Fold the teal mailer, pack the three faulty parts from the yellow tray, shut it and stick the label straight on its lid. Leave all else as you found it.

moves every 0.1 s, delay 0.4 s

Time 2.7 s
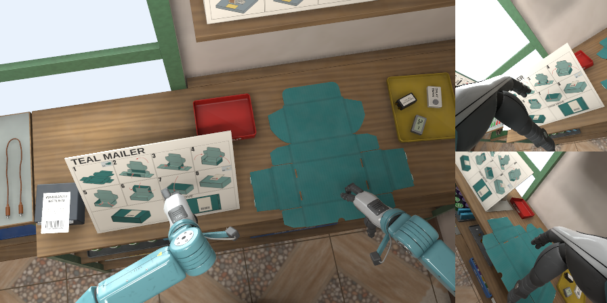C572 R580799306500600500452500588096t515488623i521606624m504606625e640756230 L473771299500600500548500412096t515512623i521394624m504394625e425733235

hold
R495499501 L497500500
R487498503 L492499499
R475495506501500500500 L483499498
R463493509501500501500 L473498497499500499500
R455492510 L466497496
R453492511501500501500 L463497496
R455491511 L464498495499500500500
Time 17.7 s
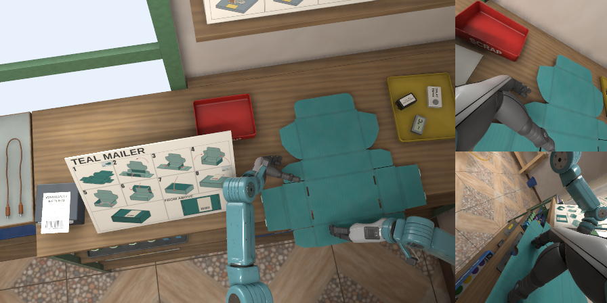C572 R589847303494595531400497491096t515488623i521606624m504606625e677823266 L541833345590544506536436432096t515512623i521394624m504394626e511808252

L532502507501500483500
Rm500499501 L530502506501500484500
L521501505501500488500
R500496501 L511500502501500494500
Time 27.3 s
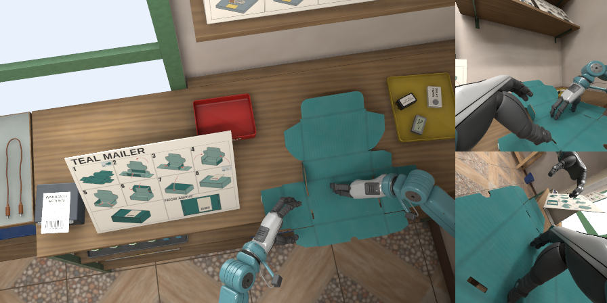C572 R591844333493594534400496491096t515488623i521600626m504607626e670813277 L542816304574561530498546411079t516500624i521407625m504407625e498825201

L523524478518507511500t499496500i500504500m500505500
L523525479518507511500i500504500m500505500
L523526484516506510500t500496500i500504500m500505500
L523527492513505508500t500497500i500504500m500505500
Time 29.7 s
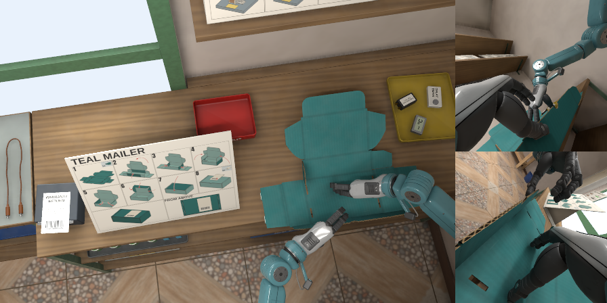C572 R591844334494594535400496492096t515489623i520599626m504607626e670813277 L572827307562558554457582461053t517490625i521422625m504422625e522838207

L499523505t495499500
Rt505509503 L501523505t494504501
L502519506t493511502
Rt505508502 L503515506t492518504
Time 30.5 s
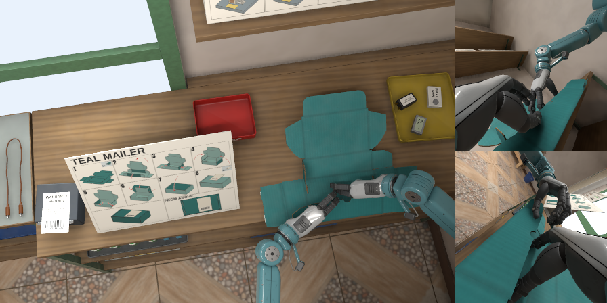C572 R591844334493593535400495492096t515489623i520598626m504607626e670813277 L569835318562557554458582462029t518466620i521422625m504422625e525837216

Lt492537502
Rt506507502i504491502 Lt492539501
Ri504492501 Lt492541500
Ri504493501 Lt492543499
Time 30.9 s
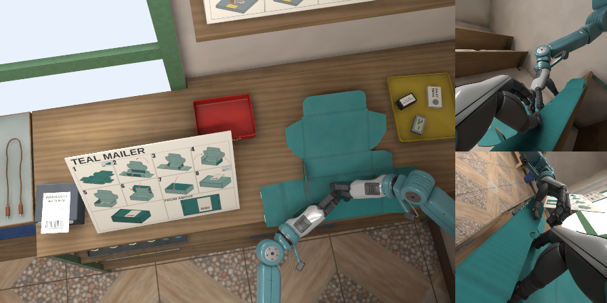C572 R591844333493593535400496492096t515488623i520597626m504607626e670813277 L570835318562557554458582462030t516467621i521422625m504422625e525837216

Lt493543498
Lt493544497
Rt506506502 L500509503t493545496
Ri504492502 L499496500t494544496
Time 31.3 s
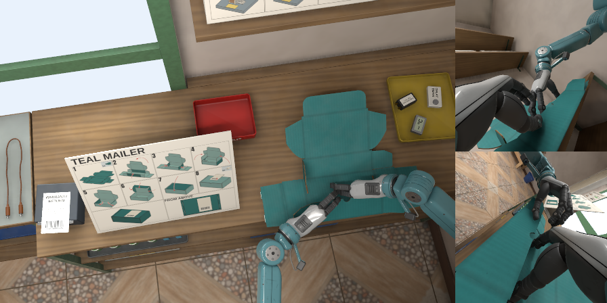C572 R591843333493593535400495492096t515489623i521597626m504607626e670813277 L570834319562556555458583463035t515472623i521422625m504422625e525837216

L499487490t495539495
L500482477t494526494
Ri503493501 L496485466t495509496
Rt505506502i503494501 L487492459499500500500t499501500i500499500m500499500
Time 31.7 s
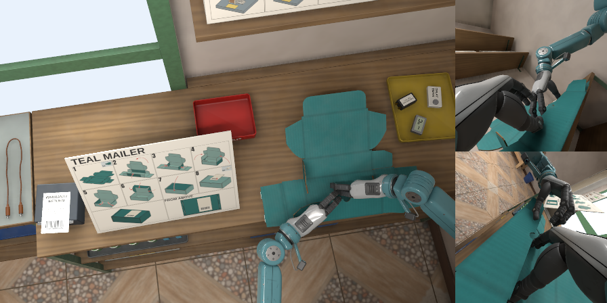C572 R591843333493593535400495492096t515489623i521597626m504607626e670813277 L570832319562556555458583463040t515476624i521422625m504422625e525837216

Ri503495501 L483499468494497499500t504489503
L485502486486492497500t505480504i500498500m500498500
Ri503496501 L488504499480489495500t504481503e492497492
Rt505505502 L489505504478488495500t502485501i500498500m500498500e498499500
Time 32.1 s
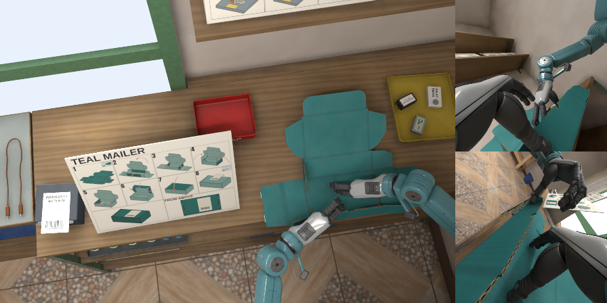C572 R590843334492594534400495492096t516488623i522596627m504607626e670813277 L570825310561558554457582461076t510513620i521422625m504422625e520837209

Ri502496500 L489506505477488495500t501496501i500502500m500501500e503501504
Ri502497500 L488506506477487495500t500501500i500497500m500498500
Rt504504501 L487507506477486495500t500498500m500498500
Ri502496501 L487508506477486495500t500499499i500496500m500496500
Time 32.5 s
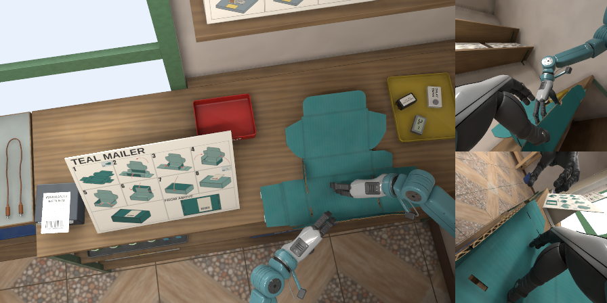C572 R590843334492594535400495492096t516489623i522597627m504607626e670813277 L564825301558563551463576447064t514499624i521421625m504421625e514835199

Ri502497501 L487509505477487495500
Ri502496501 L487509504477487495500i500498500
L486510503477486495500t500501500i500498500m500498500
Rt505504502 L486511503477486495500i500499500m500499500
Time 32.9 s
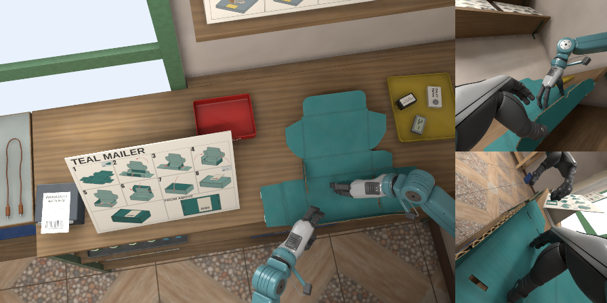C572 R590843334493594535400495491096t515488623i521597626m504607626e670813277 L558828303555575536483553417058t515492625i521419625m504419625e516836202

L489509502481489496500t500501500i500499500m500498500
Ri502496501 L492507502485492497500i500499500
L494507509491496499500
Ri502496501 L495508520
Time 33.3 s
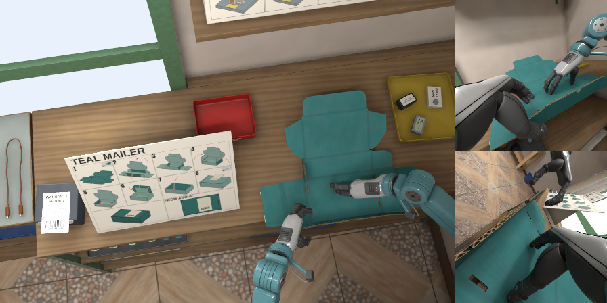C572 R591843334493594535400495491096t515488623i521597626m504607626e670813277 L552832303555581521503522403060t515491624i521416625m504416625e518836209

L498507531500500500500
L501504537
Rt505503501 L509502537
L519501533
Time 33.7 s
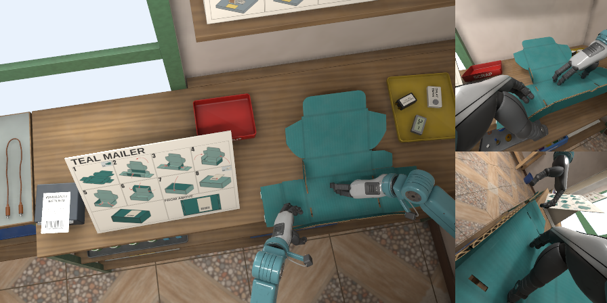C572 R590843334492594535400495491096t515488623i521597626m504607626e670813277 L549835304557582509516500401062t515491624i521415625m504414625e518835215

L528501522
Ri502497501 L535502509500499500500t502498501e513501509
L536503500e510503501
L534504495t503499501e508503497
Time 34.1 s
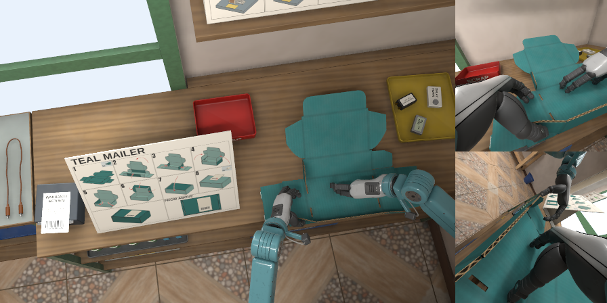C572 R590843334492594534401495491096t515488623i521597626m504607626e670813277 L549837318557582509516499401064t514493624i521415625m504414625e520832226

Ri502498500 L524503495e504502497
Rt505504501i502499500 Lt502501500
L491500503
Ri502499500 L474499508t501502500
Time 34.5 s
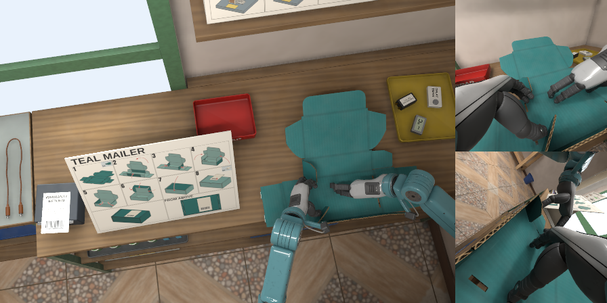C572 R590843334492594534401495491096t515488623i521596627m504607626e670813277 L561837323557582509516499401062t514491624i521415625m504414625e525832232

Rt505505501 L460496507t500502500
Rt505506501 L453493501t499502500
R502513499i502498501 L458493497
L468494497t499500499
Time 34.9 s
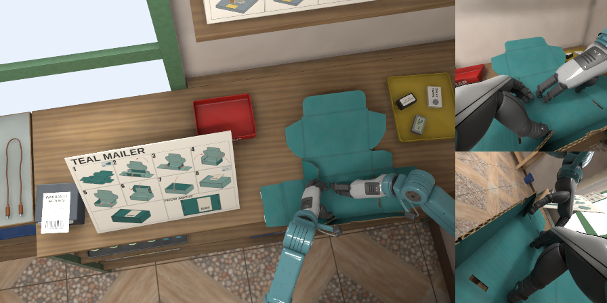C572 R590843333493594534401495491096t515488623i521597626m504607626e670813277 L569837321557582509517500401061t516490625i521415625m504414625e526832231

Rt505505501i502497501 L481497498
Rt505504501 Lt499500500
Rt505503500
hold
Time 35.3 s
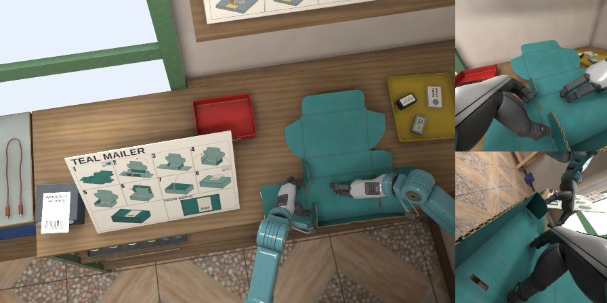C572 R591843334493594535400496491096t515489623i521598626m504607626e670813277 L550834323557582509517500401063t516492625i521415625m504414625e516829230

Ri502497500
Rt506503500
Rt507504501 L499502502
Rt507503501i502495502 L499502503
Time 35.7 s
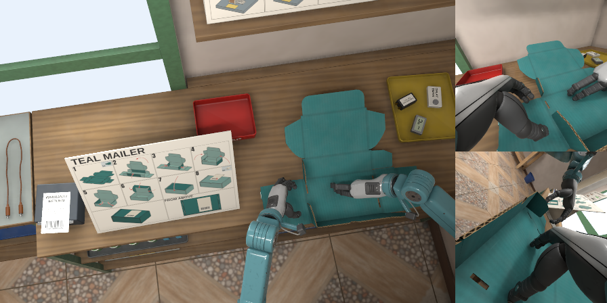C572 R591843334493594535400496491096t515489623i521598626m504607626e670813277 L545833322557582509517500401063t515492624i521415625m504414625e513828229

Rt506503501i502494502
Rt506504501
Ri502497501 L500502501
Ri502497500
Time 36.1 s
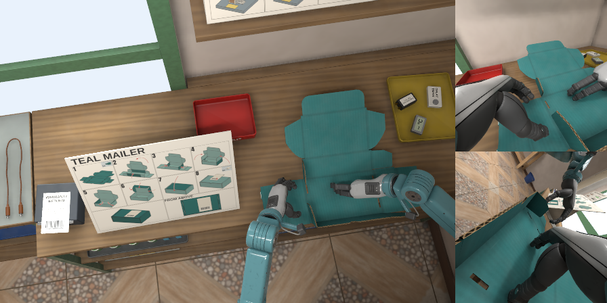C572 R591843334493594535400496491096t515488622i521599625m504607626e670813277 L545834322557582509517500401063t515492625i521415625m504414625e513828229

Ri502497500
Ri502498500
hold
Ri502496501
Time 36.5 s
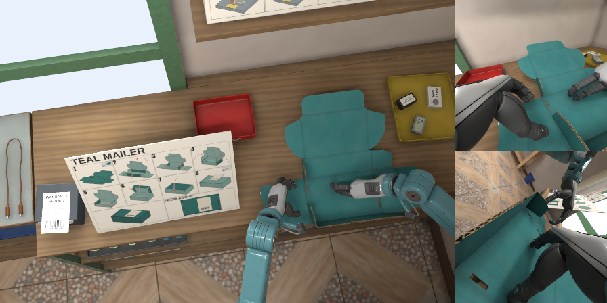C572 R591843334493594535400496491096t515488622i521597626m504607626e670813277 L545834322557582509517500401063t515492625i521415625m504414625e513828229

hold
Ri502495501
Rt505503500
hold
Ri502494501
Rt504504501i502494502
Ri502493502
Rt504504501 L500501502500500502500i500501500
Ri502494501 L500502503499500506500t500495500i500504500m500502500
Ri502495501 L501504505498501511500t500498500i500501500
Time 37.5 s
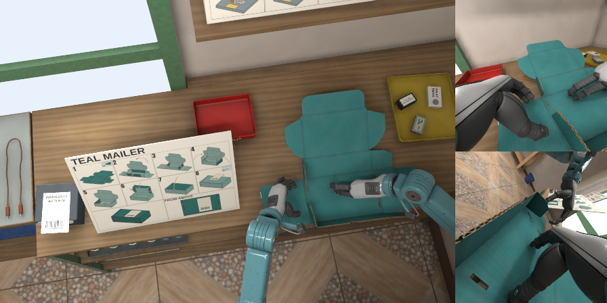C572 R591843334493594535400496491096t515488622i521598626m504607626e670813277 L545834322557582509517500401063t515492625i521415625m504414625e514828229

L501507508497501517500t500493500i500505500m500503500
Ri502496501 L501509510496501522500t500500499i500501500m500501500
L502509511496501524500t500496500i500503500m500502500
L502510511496501524500t500501500i500499500
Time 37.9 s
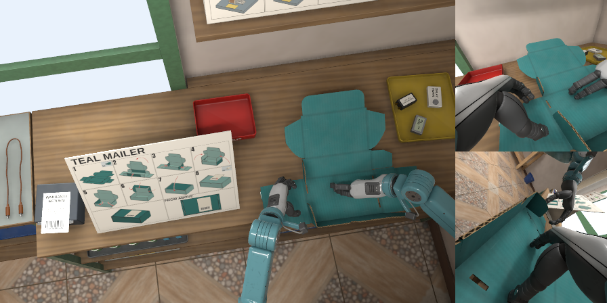C572 R591843334493594534400496491096t515488622i521597626m504607626e670813277 L545834323552585509517500401060t515490625i521417625m504415625e513827230

L502511510496502523500
R501511499i503497501 L501512508497501519500t500501500i500499500m500501500
R502504498i503497500 L501514505498501511500
R504496498498501500500 L500515502
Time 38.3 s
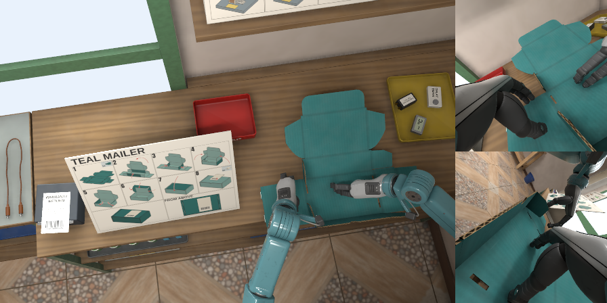C572 R591843334493594534400496491096t515488622i521598626m504607626e670813277 L545838326523597503515500401054t515487624i521419625m504417625e514823238

R507484498497504502500i502498500 L499512500500500501500
R512475498495508504500t500499501i500503500 L500511499
R518476499491514507500t497497501i498509499 L500512499
R522479500487519509500t497497500i498508498 Lt500499500
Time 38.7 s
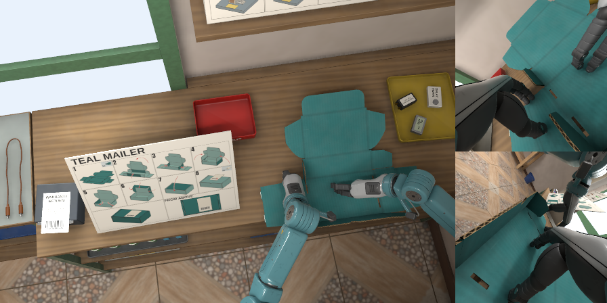C572 R591843333494594534400496492096t516490622i522598626m504607626e670813277 L545843329500600499513499401054t515488624i521419625m504419625e517821244

R524481500486521510500i498505498
R524482501486521511500t499499500i499503499
R524483502487521511500i500503499 Lm500499501
R524486504487521510500 Li500498501
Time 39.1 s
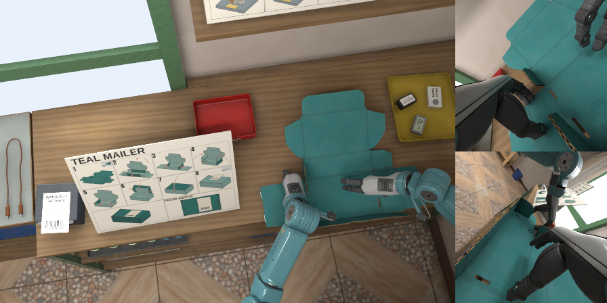C572 R597834332491596526401488508096t517489623i522602626m504607626e675812277 L545843329500600500513500401055t515489624i521420625m504419625e518821244

R522490507486521510500 Lt500498501m500498501
R520494511486521510500
R517499514486521511500 Li500497500
R517504518486521511500 Lt500498500
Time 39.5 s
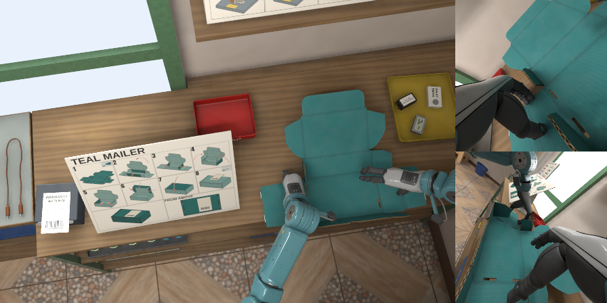C572 R607826331481597511411478541096t515488623i521605625m504607626e683814273 L545843329500600500513500401055t515489624i521420625m504419625e518821244

R516508520487521511500
R516510520487521510500 Lt501498500
R515512520487521510500 Li501497500
R514516520487520510500
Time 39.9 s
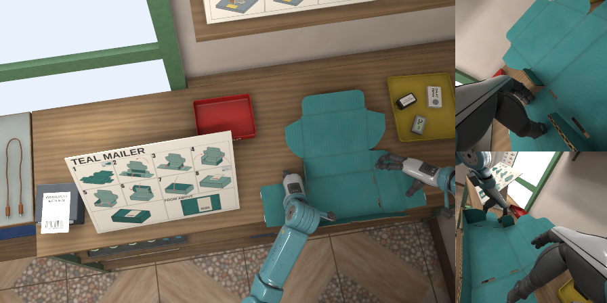C572 R614823334469595500430477567096t516488623i521606624m504607626e687816270 L545843329500600500513500401054t515488625i521420626m504419626e518821243

R510523523488519510500
R503529526489516510500 Lt501497500
R495533526491513510500
R486530521493510513500 Lm500498500
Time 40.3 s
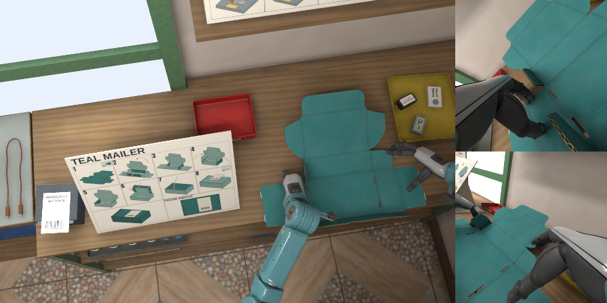C572 R622827343451587494461484591096t516488623i521606624m504607626e687819267 L545843329500600500513500401055t515488624i521419626m504419625e518821244

R476520509495505519500
R468511500497502524500 Li499499499
R466508496498501527500
R470509496499500524500e484508493 Li499499500
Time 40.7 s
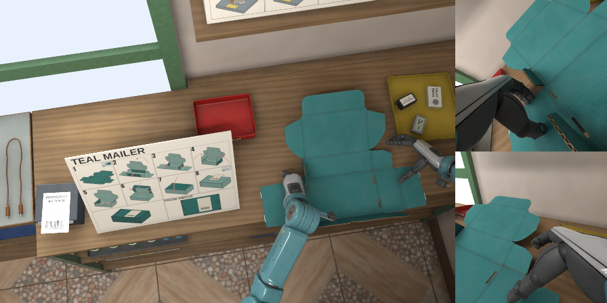C572 R622837352438578493481494598096t516488623i521606624m504607626e681821266 L545843329500600500513500401055t515488624i522418625m504419625e518821244

R480513497499500514500e495503498 Li500501500
R490512499502499505500t500502501i500498501m500497500
R494507497506496500500 Lm500499501
R493504495510493498500t497505501i500496501m499495500 Li500502500
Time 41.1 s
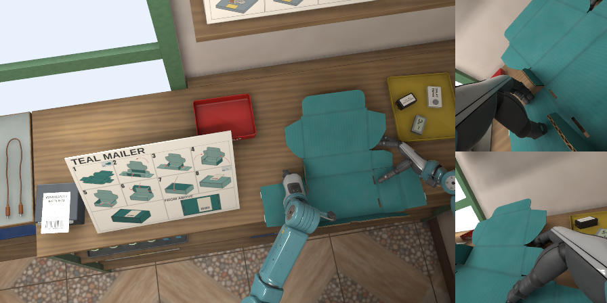C572 R608842353413549492488495599096t516488623i521606624m504607626e671826264 L545843329500600500513500401056t515488624i521417625m504418625e518821244

R494502494513491497500t495512503i500493502m499495500 Li500502501
R494501494514491497500t494527504i500483503m500490500 Lt501496500
R494501493515491496500t494542502i499474503m500486500
R494502493515491496500t493539500i500476501m500487500 Lm500499501
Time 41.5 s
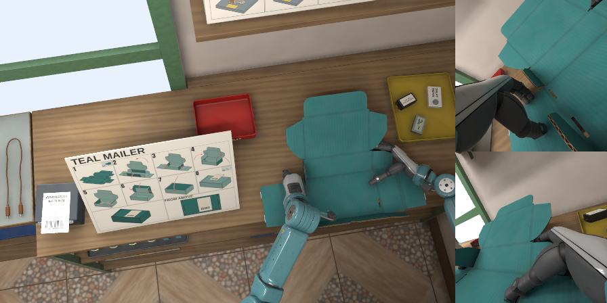C572 R604844352410542492485488598096t522489624i521604625m504604626e670826263 L545843329500600500513500401056t515488624i521417625m504418625e518821244

R495501493515491497500t493527496i500484499m500491500 Li501502500
R494501492515491497500t497524489i500471490m500479497
R494500491514490497500t496494498i501492497m500481500 Lt502495501
R495500492513491497500t497484501i501502499m500488500
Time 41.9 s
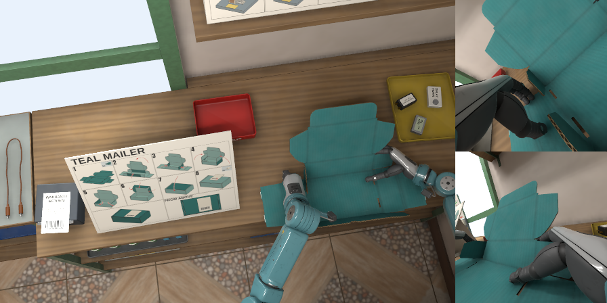C572 R603843349413548489473471592053t523519628i520583628m504592626e669826264 L545843329500600500513500401055t515488624i521418626m504418625e518821244

R496500493511493498500t497471503i501515501m500503501 Li500501500
R495501495507494498500t498472501i501520500m500512500 Lm500498501
R497503497t497466500i501525499m500516500 Lt503495500
Rt495460498i501526498m500516500
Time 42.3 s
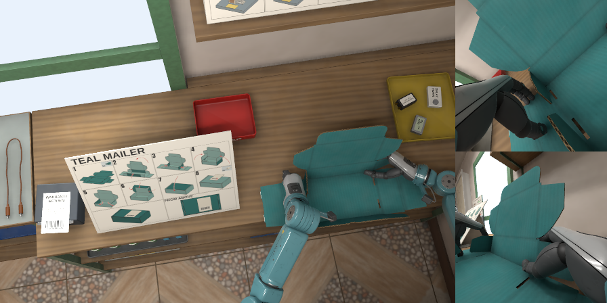C572 R602843346416553489461455580016t517537622i520564624m504571625e668825265 L545843329500600500513500401055t514489624i521419626m504419625e517821244

Rt493460497i500515499 Lt504495500i499500500
R498508497501499497500t491463495i499501501
Rt489467493i499493501 Lt505495500i500499500
Rt486469492i499493501
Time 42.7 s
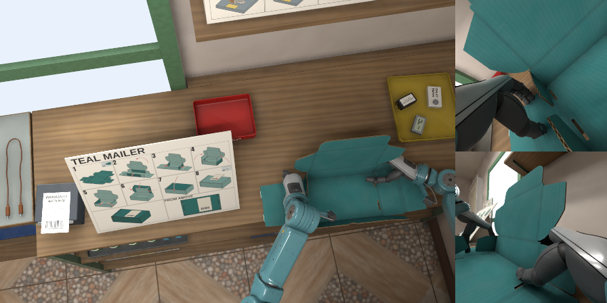C572 R601841345416554489457448574052t521520624i522589625m504584625e667825266 L545843329500600500513500401055t513488625i522419626m504419625e518821244

Rt486468491 L499509499
Rt484471492 L498502498t506495499
R499513496t483474492 L496494496500501499500t506497499i500498500m499497500
Rt481479493 L492487492501504499500t501502500
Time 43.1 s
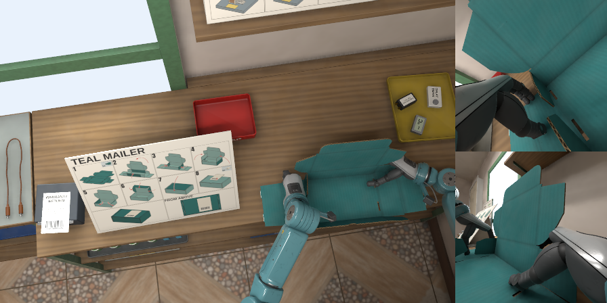C572 R601840346416554489457448574072t524506625i521594625m504591625e667824266 L545843329500600500513500401055t513488625i521419625m505418625e517821244

Rt480482493 L489485489503508499500t497507500i500497500
Rt479486494 L487489487504511499500t496508501i500497500m500498500
Rt478487495 L485493487504514499500t497506500i500497500
Rt476487495 L484495487504515499500t499506500i500495500m500496500
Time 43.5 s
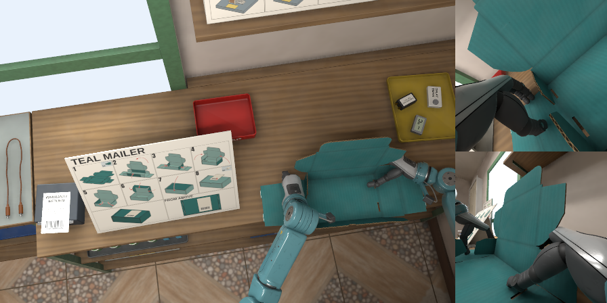C572 R600840346416554489457449575074t526503625i521592625m504592625e667824266 L543841328500600500511500401052t519484624i521418625m504416626e517821243

Rt475488495 L483495486504514499500
Rt474489495 L483495486504514499500t500505500i500495500m500495500
Rt473489495 L483495488504514499500
Rt472489495 L483496489504514499500t500505500i500495500m500495500
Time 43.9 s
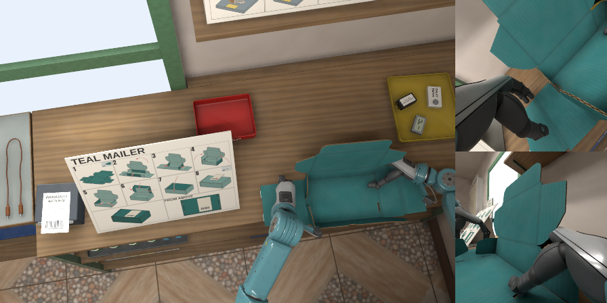C572 R600840345417554488457449575073t524504623i521592625m504592625e667824266 L538837322502600506494506400063t516492625i521414626m504414626e508820237

Rt470490494 L483496488504514499500
Rt469490494 L482496488505515498500t500506500i500495500m500495500
Rt468490494 L481499488505515498500
Rt468490494 L479505484506515496500t500506500i500495500m500494500
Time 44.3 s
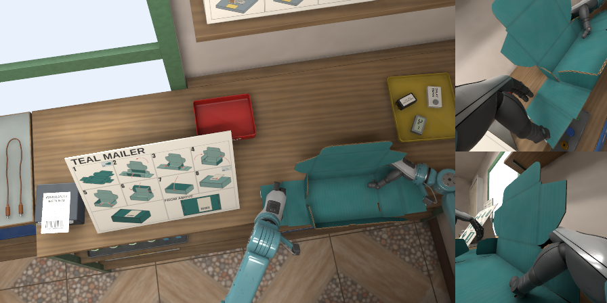C572 R600840345417554488457450575073t522504622i521592625m504592625e667825266 L531834316505599512474513404073t515497624i521409626m504409626e498818228

L477512479508516494500i500496500
L475519474510517492500t500505500i500495500m500494500
L473525473510517491500i500496500
L474528473511517491500t500504499i500496499m500495500
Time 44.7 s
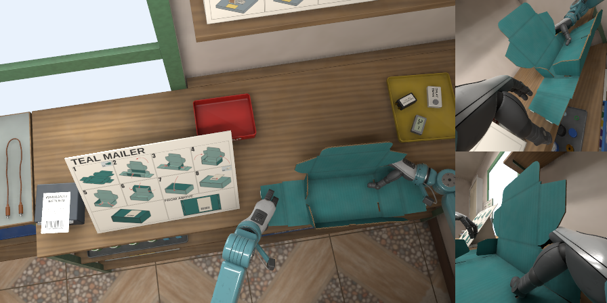C572 R600840345416553487457450575073t521504622i521592625m504592625e667825266 L523833311510598518454521414085t515503624i521403626m504404626e490815218

Rt469490493 L479529476510515492500t500503499i500497499
Rt470490493 L489532483507511494500t500503499m500497500
Rt472490493 L500533492504507497500
Rt475489494 L510529500
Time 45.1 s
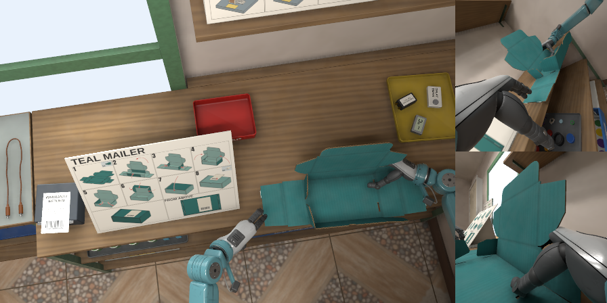C572 R600839344416553487457450575073t520504623i521592625m504592625e667825266 L514839301525593526440536429096t515509624i521397625m504398626e487814203

Rt472490494 L515520507499501500500
Rt472490494 L517510512
Rt473489494 L515503513
Rt475488494 L509501508
